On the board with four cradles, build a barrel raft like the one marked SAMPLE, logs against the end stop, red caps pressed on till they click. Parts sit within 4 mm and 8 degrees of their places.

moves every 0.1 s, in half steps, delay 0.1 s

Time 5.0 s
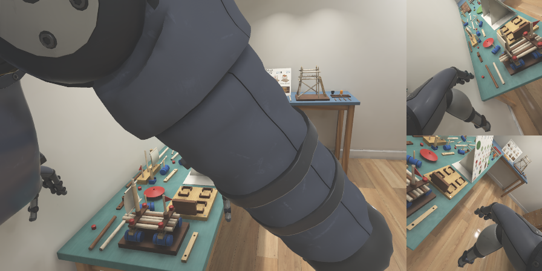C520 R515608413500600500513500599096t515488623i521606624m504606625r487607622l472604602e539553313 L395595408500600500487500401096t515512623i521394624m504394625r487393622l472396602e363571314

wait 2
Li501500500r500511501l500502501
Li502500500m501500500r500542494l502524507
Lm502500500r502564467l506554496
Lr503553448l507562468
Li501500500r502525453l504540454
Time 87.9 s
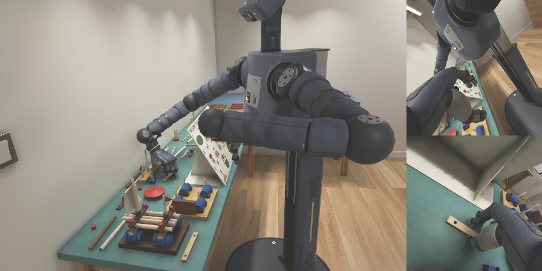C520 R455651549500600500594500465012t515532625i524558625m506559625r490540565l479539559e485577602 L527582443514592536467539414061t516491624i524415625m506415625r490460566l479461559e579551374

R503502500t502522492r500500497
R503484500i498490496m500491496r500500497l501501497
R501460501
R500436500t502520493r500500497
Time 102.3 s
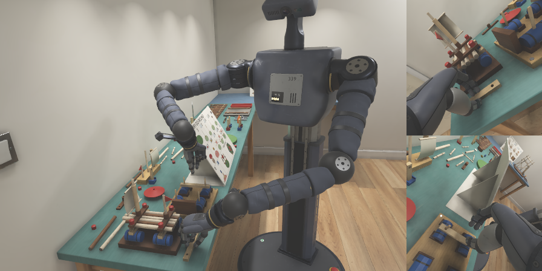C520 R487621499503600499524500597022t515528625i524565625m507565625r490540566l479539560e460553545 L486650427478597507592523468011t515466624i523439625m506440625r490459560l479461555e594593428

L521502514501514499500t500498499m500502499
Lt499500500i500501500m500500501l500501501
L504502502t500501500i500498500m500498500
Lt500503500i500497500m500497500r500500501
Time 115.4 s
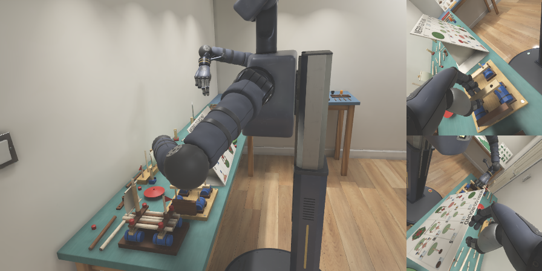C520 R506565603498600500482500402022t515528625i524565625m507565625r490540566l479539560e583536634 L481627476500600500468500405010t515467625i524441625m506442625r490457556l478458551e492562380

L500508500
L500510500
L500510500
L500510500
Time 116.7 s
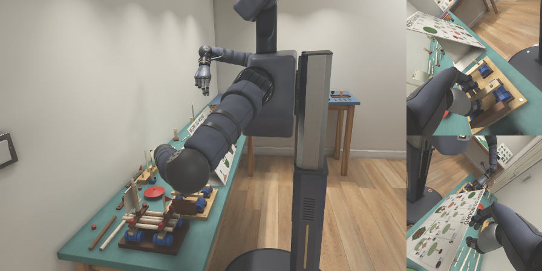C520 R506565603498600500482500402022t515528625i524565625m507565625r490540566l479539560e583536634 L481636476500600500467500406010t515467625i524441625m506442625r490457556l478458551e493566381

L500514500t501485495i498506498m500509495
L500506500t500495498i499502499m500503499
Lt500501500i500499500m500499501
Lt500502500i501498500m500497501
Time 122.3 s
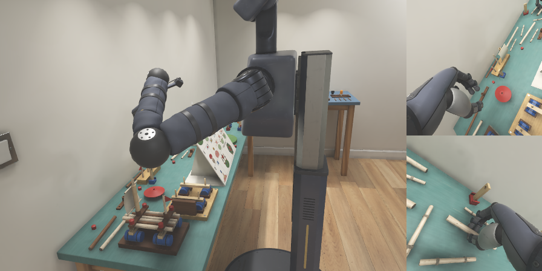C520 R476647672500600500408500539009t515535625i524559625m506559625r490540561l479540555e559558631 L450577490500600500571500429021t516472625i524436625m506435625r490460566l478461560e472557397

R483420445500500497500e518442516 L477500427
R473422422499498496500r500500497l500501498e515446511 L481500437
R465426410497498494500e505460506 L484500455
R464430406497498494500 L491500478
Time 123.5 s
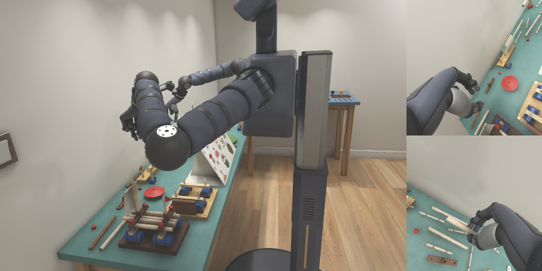C520 R455601610510599497407510535009t515535625i524559625m506559625r490542556l478542551e549538631 L446577476500600500571500429021t516472625i524436625m506435625r490460566l478461560e483552384

R479476379497498494500
R485488376496496493500
R489496375496496493500
R499500374497496494500
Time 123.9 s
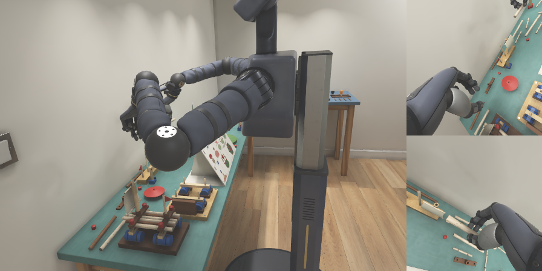C520 R452598586514599495407515533009t515535625i524559625m506559625r490543556l478542551e537536627 L446577476500600500571500429021t516472625i524436625m506435625r490460566l478461560e483553384

R508500374497498494500e431494457
R516500375498498491500e434488454
R523502377499496493500
R530506378497496494500
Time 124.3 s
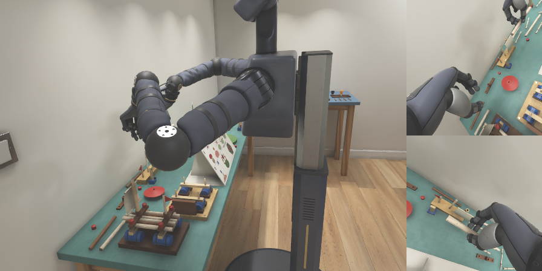C520 R455598555520598494407521530009t515535625i524559625m506559625r490543556l478542551e518535615 L446577476500600500571500429021t516472625i524436625m506435625r490460566l478461560e483553384

R536512381497498494500
R541522385497498494500e441512435
R545530386497496494500e444514432
R549536391497498494500e449522425
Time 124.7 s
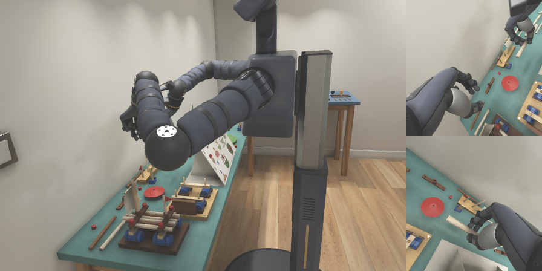C520 R464602529524597493407525528009t515535625i524559625m506559625r490543556l478542551e505538601 L446576476500600500571500429021t516472625i524436625m506435625r490460566l478461560e483552384

R551540392497498494500
R553542395497498494500
R555546397497498494500
R556546398497498494500e469540406
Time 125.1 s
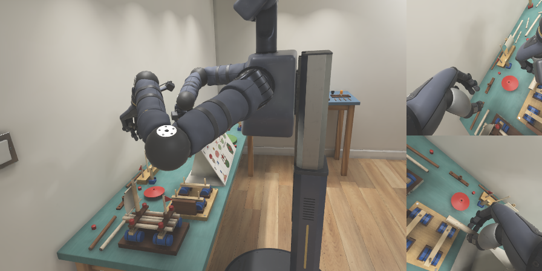C520 R476612505529595492408530526009t515535625i524559625m506559625r490543556l478542551e496546582 L446577476500600500571500429021t516472625i524436625m506435625r490460566l478461560e483552384

R555546399499498496500e479554408
R549546408499498496500e496586418 L500500500
R542546421e513604431
R528542448497500497500e521588452
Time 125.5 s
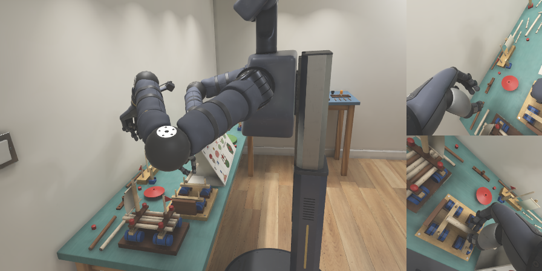C520 R487622485532594492409533525009t515535625i524559625m506559625r490543556l478542551e495563564 L446577475500600500571500429021t516472625i524436625m506435625r490460566l478461560e483552384

R517538471e520562471
R508524488e512534486
Re504512496
hold
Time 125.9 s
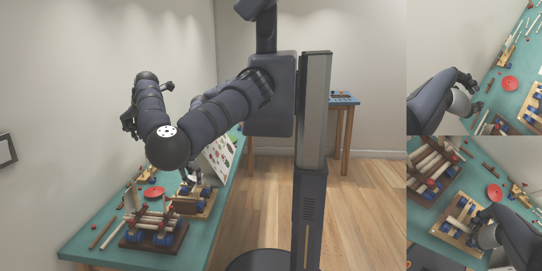C520 R490627481533594491409534525009t515535625i524559625m506559625r490543556l478542551e497572560 L446577476500600500571500429021t516472625i524436625m506435625r490460566l478461560e483552384

R501498501
R501500501
R503508506500498500500e506510503
R504520507501498499500e512524505
R503532506e518536502
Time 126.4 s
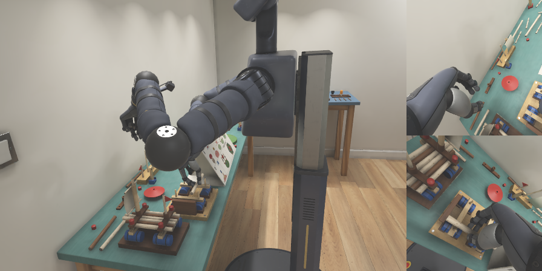C520 R490628481533594491409534524009t515535625i524559625m506559625r490543556l478542551e498573561 L446577476500600500571500429021t516472625i524436625m506435625r490460566l478461560e483552384

R503538503e523544501
R504530499e521538497
R504516496t501509497i499496499m500496498e514524495
Rt500503499i500499499m500499499e507512496
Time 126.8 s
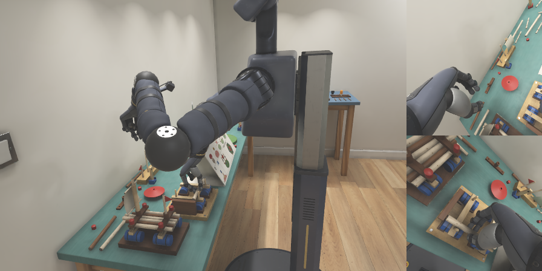C520 R491635482534594492409535524009t515535625i524559625m506559625r490543556l478542551e503582561 L446577476500600500571500429021t516472625i524436625m506435625r490460566l478461560e483552384

Rt500499500i500501500m500501500
Rt500498500i500502500m500502500
Rt500497500i500503500m500503500
Rt500497500i500504500m500504500
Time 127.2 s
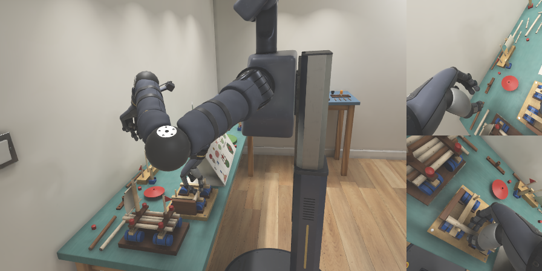C520 R491636482534594492409535524012t515533625i524560625m507561625r490543556l478542551e503583560 L446577476500600500571500429021t516472625i524436625m506435625r490460566l478461560e483552384

Rt500497500i500502500m500502500r500499502l500499501
Rr500497503l501497503
Rr500498506l501498505
Rr500499504
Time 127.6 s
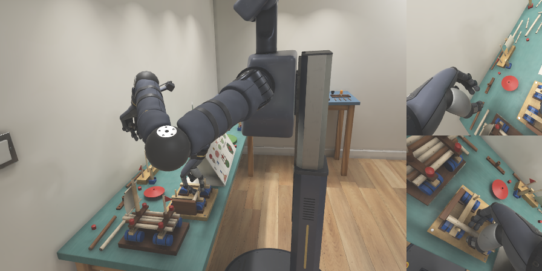C520 R491636482534594492409535524018t514530625i524563625m507563625r490540558l479540553e503583560 L446577476500600500571500429021t516472625i524436625m506435625r490460566l478461560e483552384

Rr500500503l500500502
Rr500500502l500500503
Rr500500502
Rr500500502l500500503
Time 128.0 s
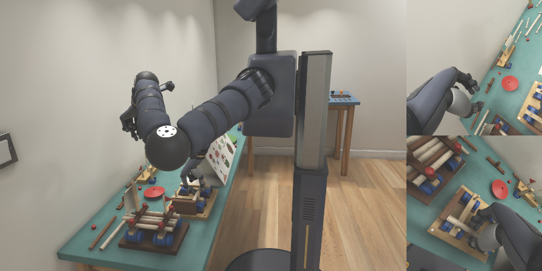C520 R491636482534594492409535524018t514530625i524563625m507563625r490540563l478539557e503583560 L446577476500600500571500429021t516472625i524436625m506435625r490460566l478461560e483552384

Rr500500502e486476499
Rr500500502e472450499
Rr500500502l501500501e468440497
Re471440494
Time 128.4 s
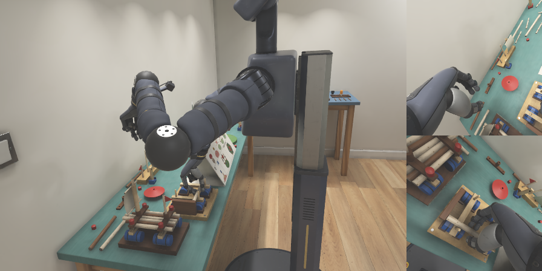C520 R491636481533594491409534524018t514530625i524563625m507563625r490540565l478539559e498574560 L446577476500600500571500429021t516472625i524436625m506435625r490460566l478461560e483552384

Re475442493
hold
Re494486497
R501500501500500500500
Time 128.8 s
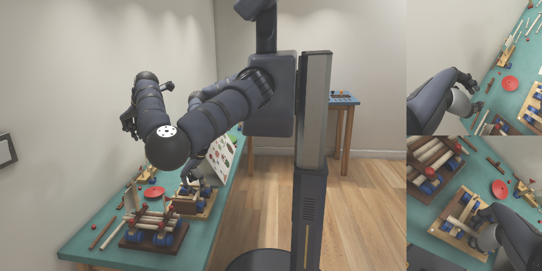C520 R491636482534594491409535524018t514530625i524563625m507563625r490540566l479539560e495566559 L446577476500600500571500429021t516472625i524436625m506435625r490460566l478461560e483552384

hold
hold
R491474502e505510509 L485524489499492499500
R487446509501498501500e509520519 L467550476497486497500
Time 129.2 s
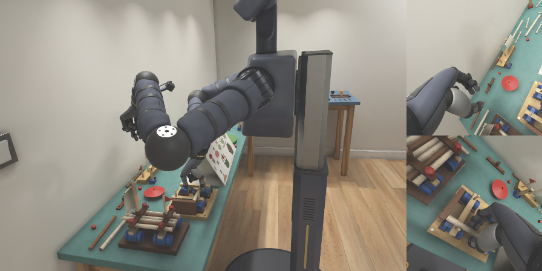C520 R490633482533594492409534524018t514530625i524563625m507563625r490540566l479539560e495567560 L444579475501600500573499431021t516472625i524436625m506435625r490460566l478461560e484553384

R496420525501496501500e514526533 L458566468496482496500
R506402543501494504500e508504544 L452572465495480494500
R514392555501492507500e493456549 L449574465495478494500
R518388559501492507500e480398553 L449576465495478494500
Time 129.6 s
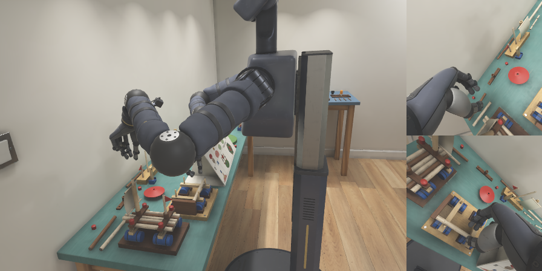C520 R491613490530595493407531520018t514530625i524563625m507563625r490540566l479539560e496565569 L434594467506600497582493443021t516472625i524436625m506435625r490460566l478461560e486556383

R520386560503492506500e482358557 L451574464495480494500
R520388560503490506500e496346558 L451574464495480494500
R519390566503490506500e518370567 L450576462496478496500e495522512
R520398576503490506500e537390580 L451576464497478494500e494520514
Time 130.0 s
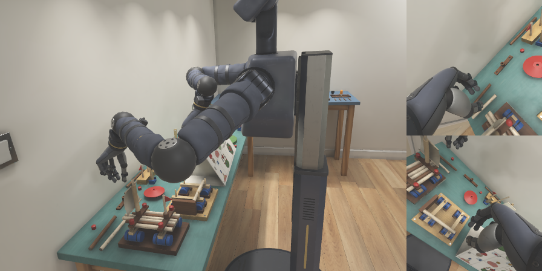C520 R494589504525597496404525514018t514530625i524563625m507563625r490540566l479539560e496536582 L423611459512599495589487457021t516472625i524436625m506435625r490460566l478461560e485561384

R515422594502488509500e559412601 L451574464496478493500
R506452611501486510500e582454620 L451574466496478493500
R487476620501484513500 L449574465497480494500
R467492622501484513500 L452574465497480494500
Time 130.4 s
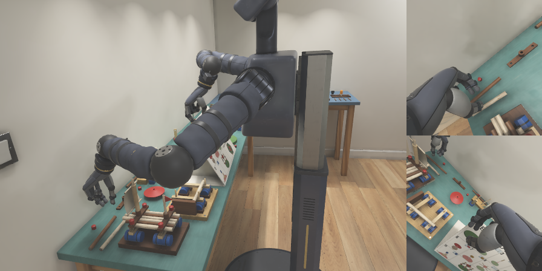C520 R496577524518598499402518506018t514530625i524563625m507563625r490540566l479539560e507524600 L414626451518598495594481471021t516472625i524436625m506435625r490460566l478461560e483565388

R454498617501486513500e618544609 L459560470497482497500
R449500614499486514500 L469544477497486497500
R448500609499486514500 L484524488
R449500602501488513500
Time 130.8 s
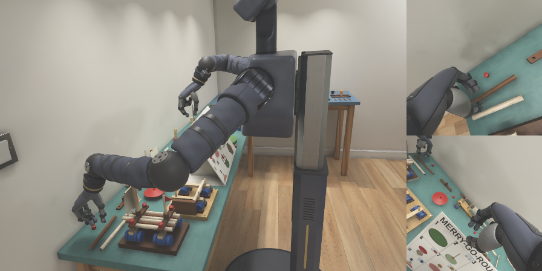C520 R483577552506600500400506494018t514530625i524563625m507563625r490540566l479539560e539534628 L406638445523597496596477482021t516472625i524436625m506435625r490460566l478461560e480571394

R460500582502490511500
R475500555500492508500
R486500526
R495500507
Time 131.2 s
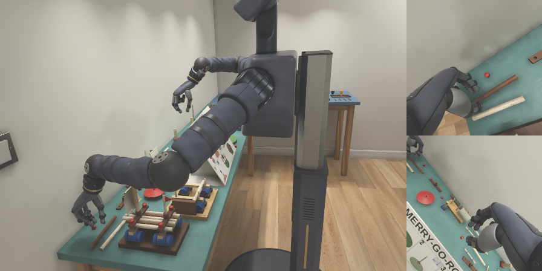C520 R477577566500600500401500488018t514530625i524563625m507563625r490540566l479539560e551536632 L406638446522597496596477482021t516472625i524436625m506435625r490460566l478461560e481571394

hold
hold
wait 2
L499498501
hold
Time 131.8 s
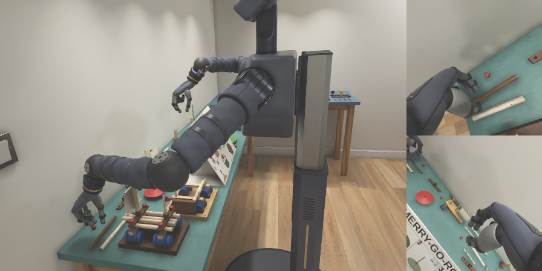C520 R477577566500600500401500488018t514530625i524563625m507563625r490540566l479539560e551536632 L406638446522597496596477482021t516472625i524436625m506435625r490460566l478461560e481571394

hold
hold
L500518500
L500538500
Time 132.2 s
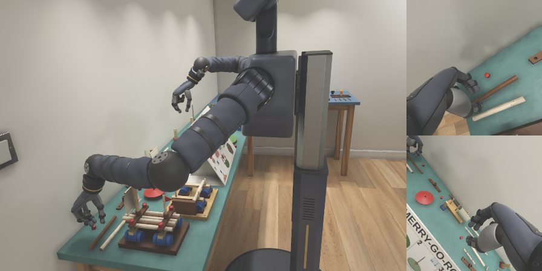C520 R477577566500600500401500488018t514530625i524563625m507563625r490540566l479539560e551536632 L405640446522597496596477482021t516472625i524436625m506435625r490460566l478461560e480571395

L500550500
L500548500
L500534500
L501520499t499495499i500503500m500504500
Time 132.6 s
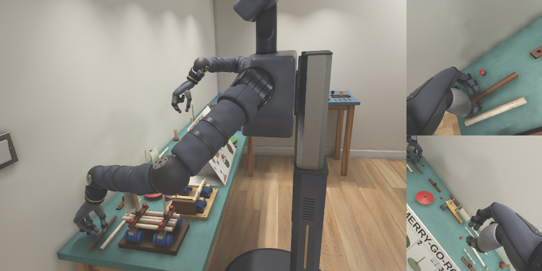C520 R477577566500600500401500488018t514530625i524563625m507563625r490540566l479539560e551536632 L405649446523597496596477482021t516472625i524436625m506435625r490460566l478461560e481575397

L501510501t499494499i500504500m500505500
L501504501t500494500
L500502500i500504500m500504500
Lt500499500i500501500m500501500
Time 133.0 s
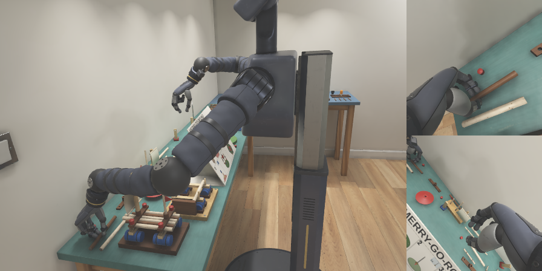C520 R477577566500600500401500488018t514530625i524563625m507563625r490540566l479539560e551536632 L405651446522597496596477482011t515466624i524440625m506440625r490460566l478461560e481576398

L501502499t500497499i500502500m500503499r500500499l501500499
L500502497500502500500t500495499m500503499r500500497l501500497
L492500491500508500500t500495499i500502500
L484500482500514500500r500500497
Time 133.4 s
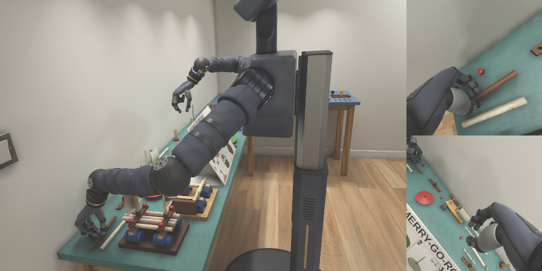C520 R477577566500600500401500488018t514530625i524563625m507563625r490540566l479539560e551536632 L405651445522597495595477480008t515465624i524441625m506442625r490460564l479461557e481576398

L480500481500518500500t500495498i499503499m500503499r500500497l500499498
L480500481500518500500l500499498
L480500481500518500500r500499497
L477498480500518500500l500499498
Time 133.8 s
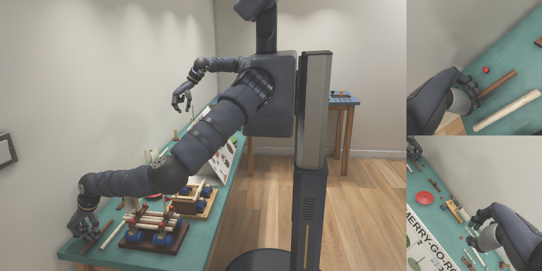C520 R477577566500600500401500488018t514530625i524563625m507563625r490540566l479539560e551536632 L400651440521597492592477467008t515465624i523442625m507442625r490460561l479460555e479575399

L478498482500518500500
L481500482500518500500
L481500482501518501500
L482498484501516501500t500496499i500502499
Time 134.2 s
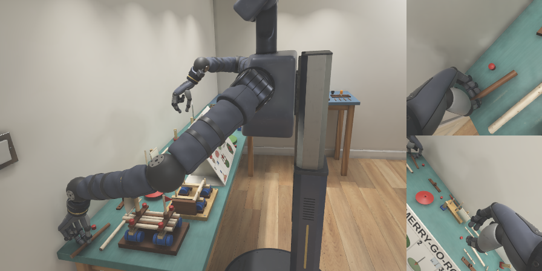C520 R477577566500600500401500488018t514530625i524563625m507563625r490540566l479539560e551536632 L396651436520597490586477454008t515465624i523442625m507442625r490459559l478459554e477575401

L491500490500510500500t500499500i500501500m500501500
Lt500501500i500499500m500499500
Lt500502500i500497500m500498500
Lt500503500i500496500m500496500
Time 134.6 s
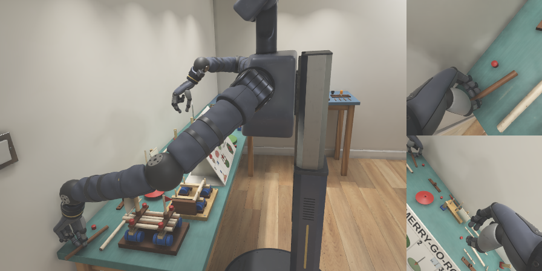C520 R477577566500600500401500488018t514530625i524563625m507563625r490540566l479539560e551536632 L394651435520597489584477450010t515467624i523441625m507441625r490459559l478459554e476575403

hold
Lm500496500r500500502l500500501
Li500498500
hold
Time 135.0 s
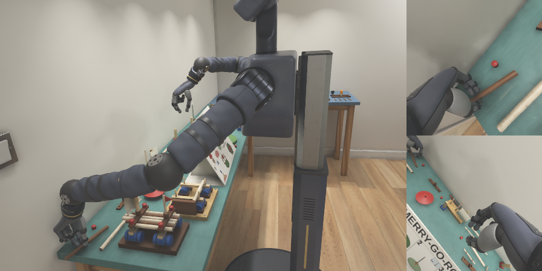C520 R477577566500600500401500488018t514530625i524563625m507563625r490540566l479539560e551536632 L394651435520597489584477450016t515469624i523438625m507437625r490459561l478459555e476575403

hold
hold
Li500499501
hold
Li500498501
L499502499
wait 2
L503480500t500503500i501494500m500497500l500501501
L504460502501500504500t500504500i501493500r500500502l500500502
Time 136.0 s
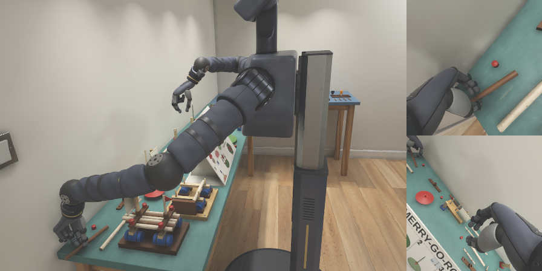C520 R477577566500600500401500488018t514530625i524563625m507563625r490540566l479539560e551536632 L395649435520597489584477450018t515469624i523436625m507436625r490459561l478460555e476575402

L508456512509500516500i501497500
L519462521514500525500r500500502l500500502e538480444
L522470521514500525500i500501500r500500502
L516480515512500519500r500500502l500500502
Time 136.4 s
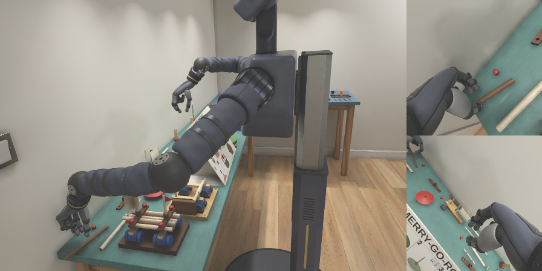C520 R477577566500600500401500488018t514530625i524563625m507563625r490540566l479539560e551536632 L397641438506600495586492449024t515473624i524433625m507434625r490459563l478460557e481571394

L508490509508500509500l501500501
Lr500501501l501500501
Lr500501501
Ll500501501
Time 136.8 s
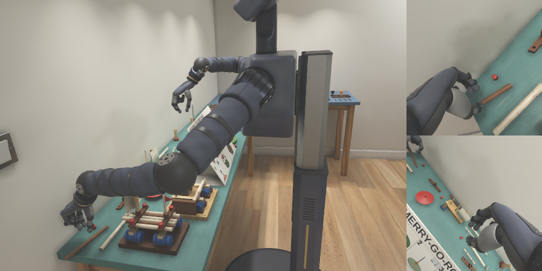C520 R477577566500600500401500488018t514530625i524563625m507563625r490540566l479539560e551536632 L398639440500600500586500449024t515473624i524433625m507434625r490460566l479460559e485570389

L500502500
L500514500500498500500
L501530501
L503546500500498500500
L501554499t500497500i500504500m500504500
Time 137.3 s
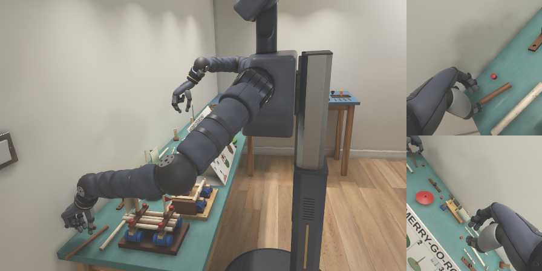C520 R477577566500600500401500488018t514530625i524563625m507563625r490540566l479539560e551536632 L398644440500600500587500450024t515473624i524433625m507434625r490460566l478461559e485573391

L500544500t500496500m500505500
L500524500i500505500
Lt500496500i500505500m500505500
L501504499i500505500m500505500
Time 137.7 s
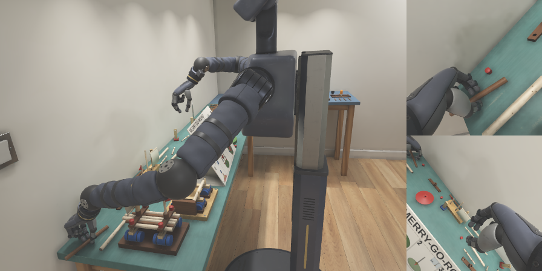C520 R477577566500600500401500488018t514530625i524563625m507563625r490540566l479539560e551536632 L398651440500600500587500451017t515470624i524437625m507438625r490460566l478461559e485575393

L499506499t500496500i500505500m500505500
Lt500496500i500505500m500505500
Lt500495500i500505500m500505500
Lt500499500i500505500m499500500
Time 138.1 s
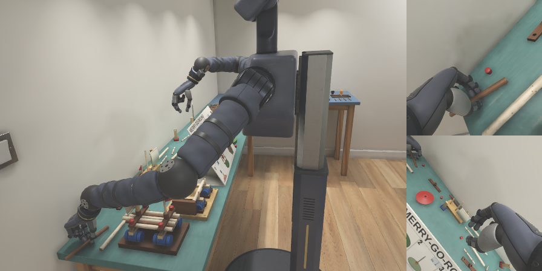C520 R477577566500600500401500488018t514530625i524563625m507563625r490540566l479539560e551536632 L398651440500600500587500451011t515469625i524443626m507443626r490460566l478461559e485576393

Lt500494498i499501499m499502499
L501508499t501489497i499502499m499503498r500499498l501500498
L501504499t501485495i498504497m500505497r500500497
L500482500t501486496i499505498l501499497
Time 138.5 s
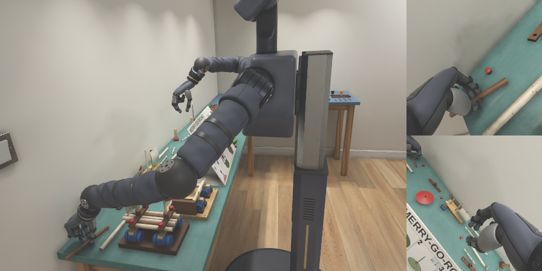C520 R477577566500600500401500488018t514530625i524563625m507563625r490540566l479539560e551536632 L398651440500600500587500451009t515468625i524444626m506444625r490460565l479461558e485576393

L503456506i499506498m500506497r500500497
L510436532496498496500r500500497l501500498
L524432562493498490500l500500498
L532436589492496485500r500500497l500500498
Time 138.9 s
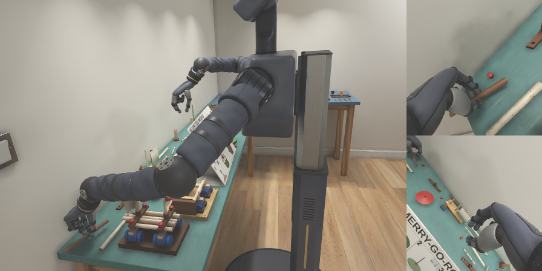C520 R477577565500600500401500488018t514530625i524563625m507563625r490540566l479539560e551536632 L400641445503600498587497451008t515467624i524444625m506444625r490460561l479460556e484572392

L537446604491496481500
L540450610490494480500r500499497l500499498e455500552
L545454610490494480500
L553460609490494480500
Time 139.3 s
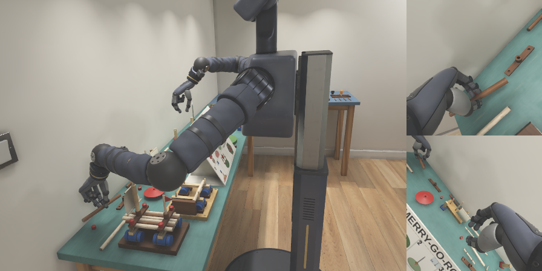C520 R477577566500600500401500488018t514530625i524563625m507563625r490540566l479539560e551536632 L408631464515599493588484455008t515467624i524444625m506444625r490460559l479460554e477572399

L563468605490494477500r499499498l500499498
L581482586490492474500
L599496564489492473500
L613502538489492473500r500498499
